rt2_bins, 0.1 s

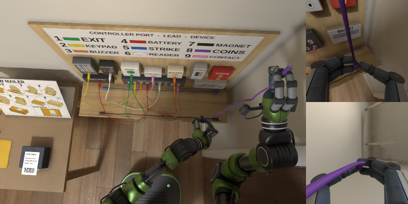R 581 -295 805, 51 24 82, -85 7 52, 0, tips 0 -8 126, 12 8 130, -12 11 131. L 558 -267 183, 80 -31 -51, -42 -90 -12, 7, tips 0 12 130, 12 -12 131, -12 -12 131. Base. Camera 394 -37 1268, 22 3 -98, 5 -100 -2

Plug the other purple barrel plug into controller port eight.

0 128 128 128 128 128 128 255 128 128 128 128 128 128 128 128 128 128 128 128 128 128 128 252 128 128 128 128 128 128 128 128 128 128 128 128
